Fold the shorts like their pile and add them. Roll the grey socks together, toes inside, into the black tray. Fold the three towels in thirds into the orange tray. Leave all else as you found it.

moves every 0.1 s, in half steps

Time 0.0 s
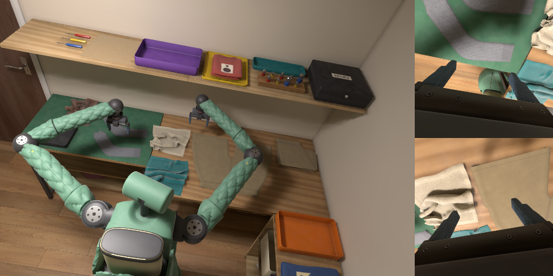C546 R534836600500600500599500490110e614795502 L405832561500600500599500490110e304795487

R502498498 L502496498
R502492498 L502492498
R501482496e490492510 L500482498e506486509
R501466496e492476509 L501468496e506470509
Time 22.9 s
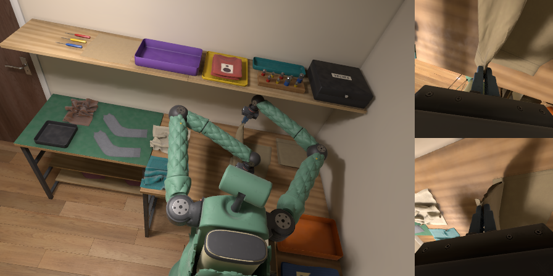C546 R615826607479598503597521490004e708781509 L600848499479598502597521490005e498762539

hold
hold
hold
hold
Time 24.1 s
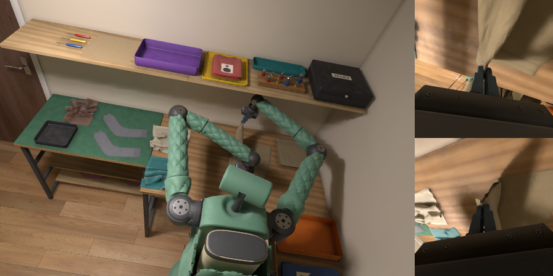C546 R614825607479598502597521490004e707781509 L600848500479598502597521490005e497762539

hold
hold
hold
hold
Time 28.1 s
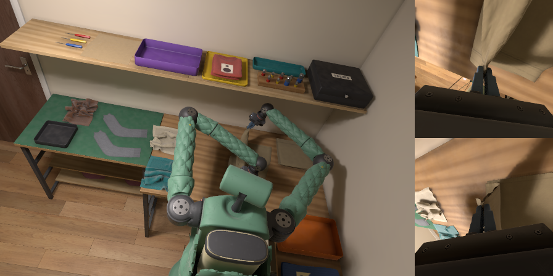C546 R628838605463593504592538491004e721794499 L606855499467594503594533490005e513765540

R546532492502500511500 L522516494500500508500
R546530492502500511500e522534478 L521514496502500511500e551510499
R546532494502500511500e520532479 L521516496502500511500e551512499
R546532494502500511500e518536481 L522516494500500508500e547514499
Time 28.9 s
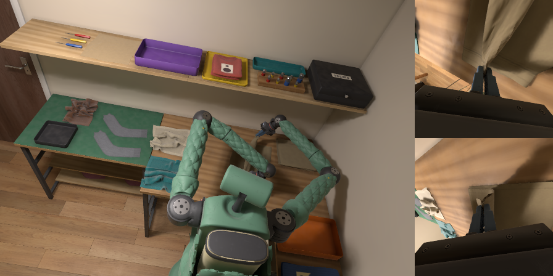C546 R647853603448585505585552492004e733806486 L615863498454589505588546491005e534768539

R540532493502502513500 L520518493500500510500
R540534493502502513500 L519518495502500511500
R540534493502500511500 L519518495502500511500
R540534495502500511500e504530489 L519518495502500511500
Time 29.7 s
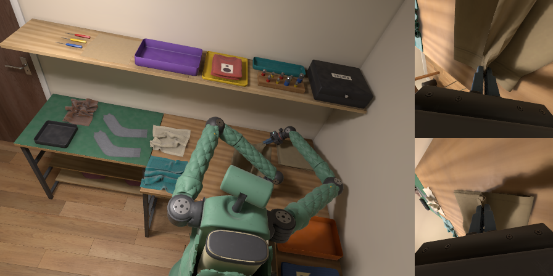C546 R667870601433574507574567493004e740818476 L625873497440580506579560492005e553775535

R527524495500500508500 L513516494500500508500
R521516498 L509510496501498506500
R513508498502500502500 L503504496
L500500498
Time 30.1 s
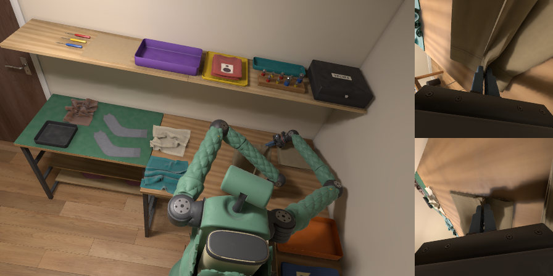C546 R672875601430571507571570493004e741822474 L628876497436577506576564492005e558777534

L498498498500500500500
hold
hold
R498496500500500500522 L496498497500498500521
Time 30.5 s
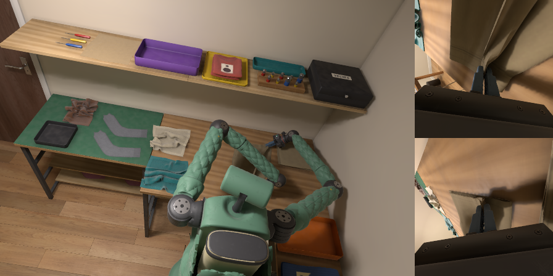C546 R672875600430571507571571493004e741822474 L628876497436577507576564492005e558777534

hold
hold
L497496495500500500500
hold
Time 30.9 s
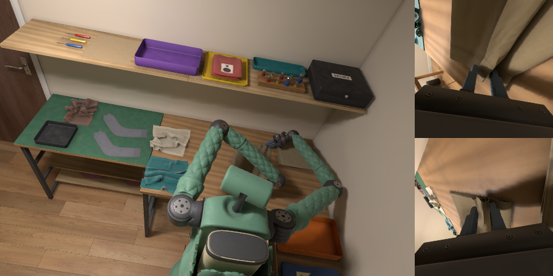C546 R672875601430571507570571493026e741822474 L628876496436577506576564492026e558777534

hold
hold
L498498500
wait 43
R500494498500500498500 L500496498500500498500
R504494499499500494500 L505494497499500494500
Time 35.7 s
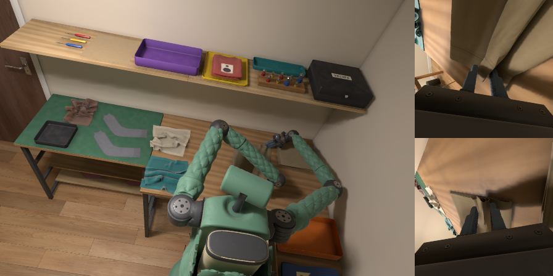C546 R672875601430571507571570493026e741822474 L628876497437577506577564492026e558777534

R509492498500500490500 L509494498500500492500
R511490496499500486500 L511494498500500488500
R515490497497500481500 L515494497499500486500
R517494497498500479500 L519496495497500483500
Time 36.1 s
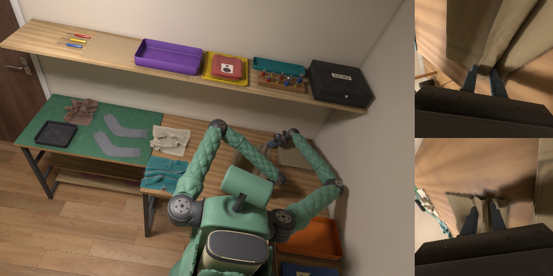C546 R675874600438578506578563492026e741818475 L631875496443582506582557492026e555777535

R521494496498500477500 L521498496497500481500
R523496494498500477500 L523498496498500479500
R523496496498500477500e491480517 L525498495498500479500
R523494496498500477500e491476517 L525496495500500480500
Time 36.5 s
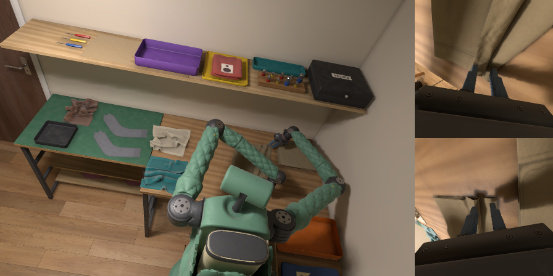C546 R680874600451587505587549492026e741813475 L637876496456590504589544491026e552779536

R521494496499500475500e488482520 L523496494500500480500
R519494495498500477500 L521494496498500479500
R515488497498500477500 L519492497498500479500
R513482496498500479500 L515484497497500481500
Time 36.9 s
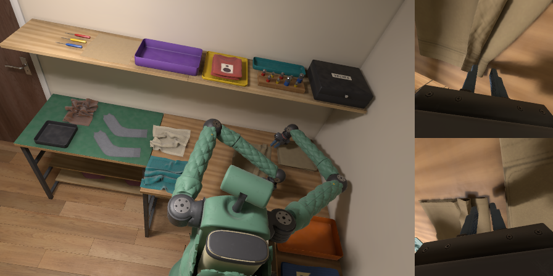C546 R684874600465593504593536491026e741808477 L641875495468595503594532491026e548780538

R509472496498500479500 L513476496499500484500
R510464492498500479500 L513466498499500484500e477494506
R508456491497500481500 L511456496499500484500
R507450493497500481500 L511452496499500484500
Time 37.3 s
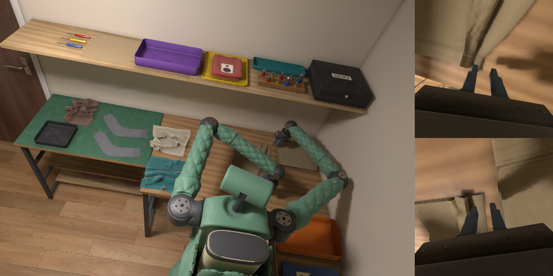C546 R687867598481598502598519490026e741802478 L645868495482598502598518490026e543778539

R505452495499500484500 L507454497499500486500
R503462494498500487500e489478514 L504462499498500487500
R501474496500500492500e489488514 L502474498
R501484496 L500486498498500498500
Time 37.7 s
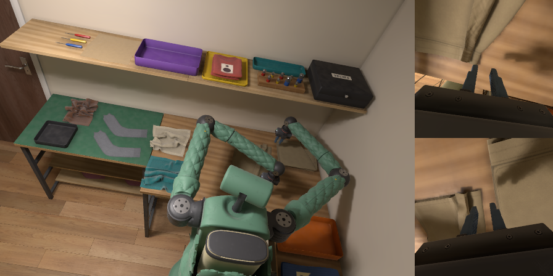C546 R688859598491600501599509490026e740797479 L646861495490600501599510490026e538776539

R501492496500500498500
hold
hold
hold
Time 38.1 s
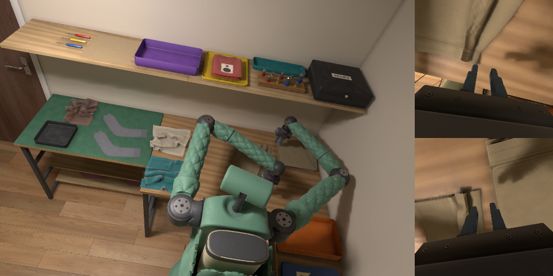C546 R689858598491600501599509490026e740797479 L646860495491600500599509490026e538776539

R493496497500498500540 L496496501500504498540
R487496495500494500540 L491496504500508498540
R475496493500488498540 L486496508500516498540
R467496490500482498540 L482498511498524498540
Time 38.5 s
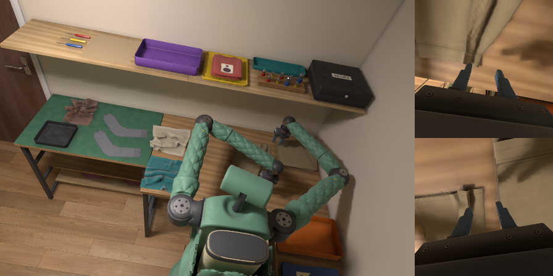C546 R685858597492600501600508497060e740797479 L645860496492600501598508481060e535776540

R460496486501476496540 L479498514498532498540
R458498486501474496540 L477498516498536498540
R458498486501472496522 L477498516498538498522e473508505
R460498486500474498500 L477500516498536498500
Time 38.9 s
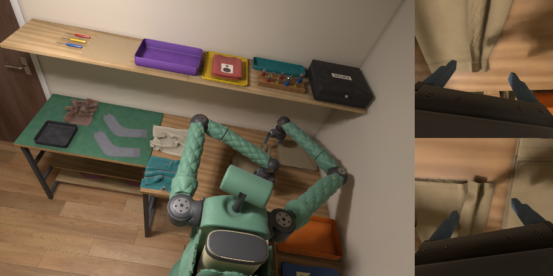C546 R677859594495600500598505517110e738797481 L640860500494600501589506455110e529777541

R460496486500474498500e484502519 L477498516498536498500
R460498486500472498500e484500519 L477500516498536498500
R463498489501474496500 L479500514498536498500
R464502487501474496500 L479500514498536498500
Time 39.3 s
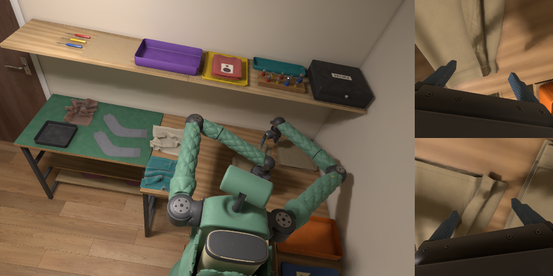C546 R669859592496600500594504534110e736796483 L636861503496600501576504435110e522779542

R466500487500472498500 L481500515498536498500
R468500488500472498500 L481502513498536498500
R467500490500474498500 L482502511498536498500
R467502490501474496500 L481500513498536498500e477512502
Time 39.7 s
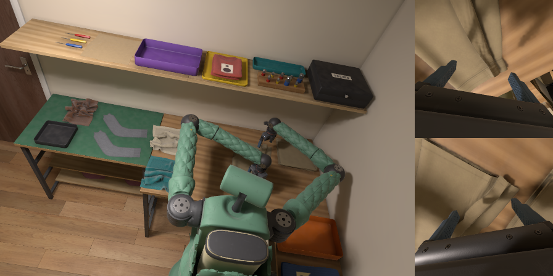C546 R662860590498600499585502553110e735797486 L632862507498600501555501417110e515781543

R472502489503474496500 L482502511498536498500e482508501
R474502489502472498500 L482502511498536498500
R474504489500472498500 L482504511500536498500
R473506491500474498500 L482506511500536500500
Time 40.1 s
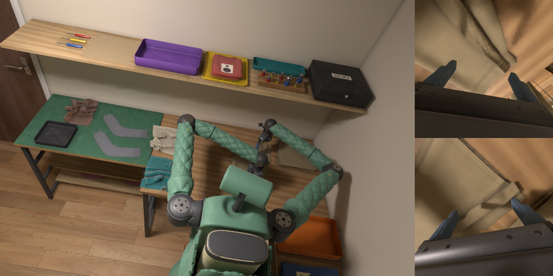C546 R656862588500600500571499571110e733797487 L628863510500600500527500404110e510782543

R472512489500474500500e485506517 L482512511500536500500
R474518489500474500500 L483516513500534500500
R476522489500474500500 L484520511500534500500
R479526490500474500500 L486522508500534500500
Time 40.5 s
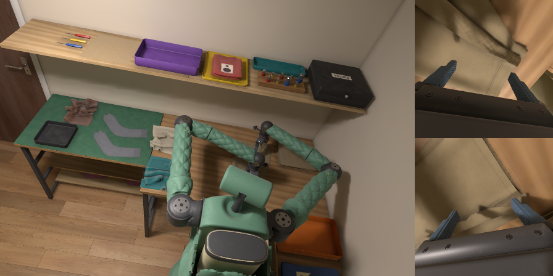C546 R651867586500600500555500583110e732798489 L625867513500600500501500400110e506785543

R485526493500474500500 L489524504500534500500e496516501
R491526496500478500500 L491524502500530500500
R494528497500488500500 L496526501502516498500
R496530497 L498530500
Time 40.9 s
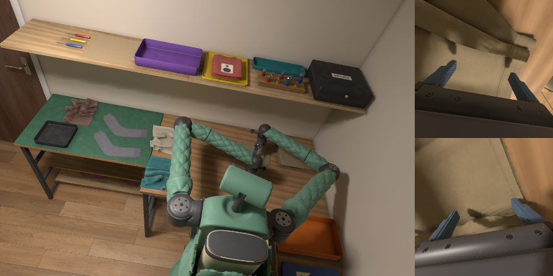C546 R649874585500600500544500590110e731801490 L624874514500600500483500401110e505787543

R498526498 L498526500500500500500
R498524498 L498524498
R498518498 L498518498
R498510498 L498510498
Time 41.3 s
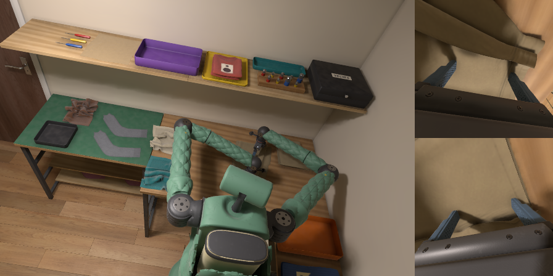C546 R649879585500600500544500590110e731804490 L624879514500600500483500401110e506791543

L498502498
hold
R498496500 L498498498
hold
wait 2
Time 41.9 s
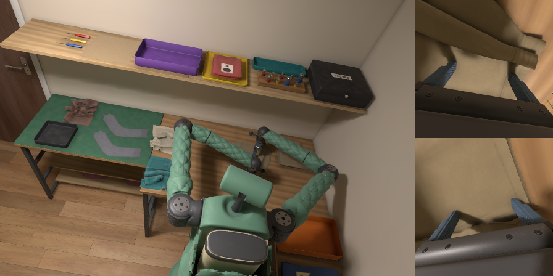C546 R649879585500600500544500590110e730804490 L624879514500600500483500401110e506792543

R502496498500498500500 L500496498500502500500
R507496497 L505496497
R513496496500498500500 L511498496500504500500
R521496496500496500500 L517498497500508500500
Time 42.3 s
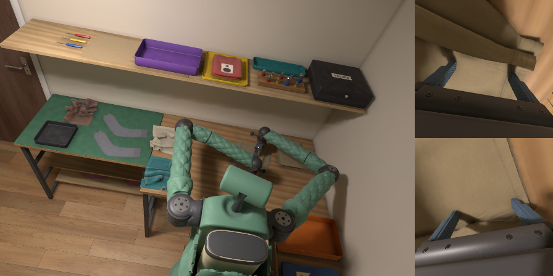C546 R651879585500600500543500590110e731804489 L625879513500600500481500402110e508792544

R527496495e505498495 L521498498500508500500
R529496495500496500500 L523498496500508498500
R529496495 L523498494500510498500
R530498493500496498500 L525496495502510500500
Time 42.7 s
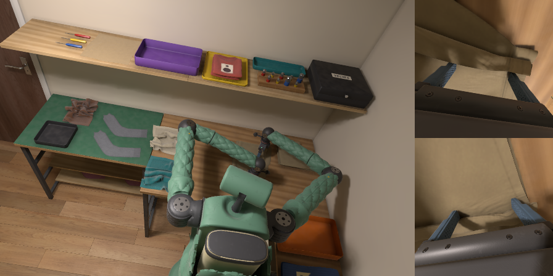C546 R659879584500600500540500592110e734803486 L631879513500600500474500404110e512793544

R532496494500494498500 L525496497502510500500e531504500
R531496496500494500500 L525498497500510500500e529506499
R531496496500496500500 L525498495500510500500e529508499
R532498494500496500500 L525498495500510498500e527510499
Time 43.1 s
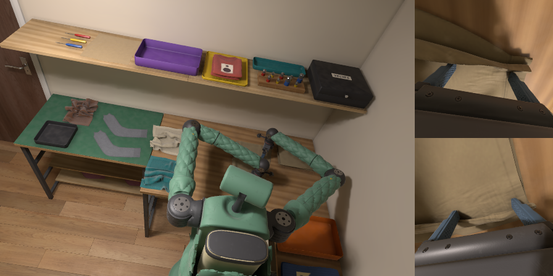C546 R666879584500600500536500593110e738803482 L637879512499600500466500406110e519792543

R529496495500496500500 L525496497500510498500
R527496495500496500500 L523498496500508500500
R527496495500496500500 L521498496500508500500
R525496495500496500500 L519498495500508498500
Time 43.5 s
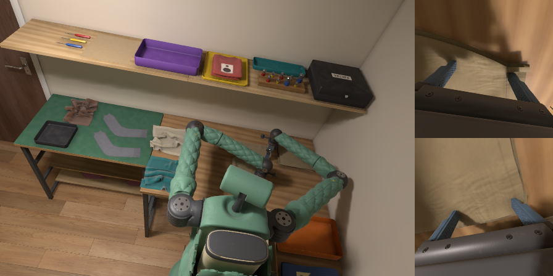C546 R672879583500600500533500594110e740803478 L642879512500600500460499408110e524793543

R517496497 L513496496
R509496498 L507496497502502500500
hold
hold
